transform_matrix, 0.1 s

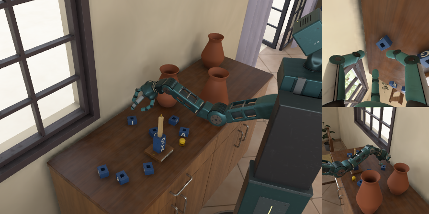R 191 702 121, -16 55 -82, -72 -63 -29, 61, tips 0 -39 153, 34 19 153, -33 19 153. Base. Camera -996 283 1094, 77 19 -61, 27 -96 5
matrix: 0.675 -0.721 -0.158 0.191 -0.545 -0.632 0.552 0.702 -0.497 -0.286 -0.819 0.121; gripper: 0.061; thumb: 0.000 -0.039 0.153; index: 0.034 0.019 0.153; middle: -0.033 0.019 0.153
base: 0.000 0.000 0.000

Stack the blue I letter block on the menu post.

matrix: 0.675 -0.721 -0.158 0.190 -0.544 -0.631 0.553 0.702 -0.499 -0.287 -0.818 0.090; index: 0.034 0.020 0.153; middle: -0.034 0.019 0.153
